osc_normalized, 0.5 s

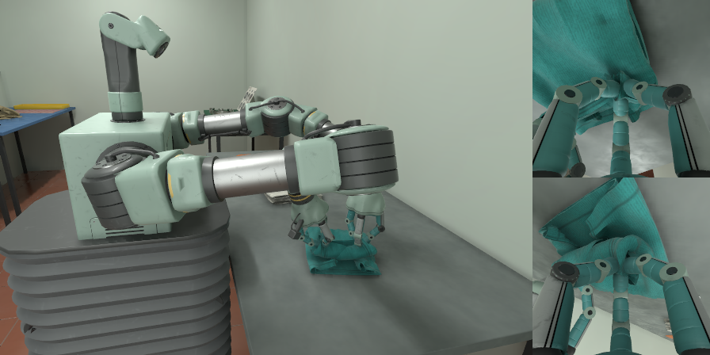R 471 -59 52, 43 8 -90, -27 96 -4, 3, tips 0 -11 143, 9 5 143, -8 4 143. L 571 -76 51, 0 2 -100, 98 -21 0, 4, tips 0 11 144, 8 -5 142, -8 -5 143. Base. Camera 152 -730 473, 23 92 -32, 97 -23 2

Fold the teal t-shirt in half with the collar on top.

[-0.007, -0.044, -0.028, -0.004, -0.001, -0.001, 0.83, 0.000, 0.000, 0.000, 0.000, 0.000, 0.000, 0.000, 0.000, 0.000, -0.003, -0.045, -0.032, -0.004, -0.002, 0.001, 0.86, 0.000, 0.000, 0.000, 0.000, 0.000, 0.000, 0.000, 0.000, 0.000, 0.000, 0.000, 0.000]
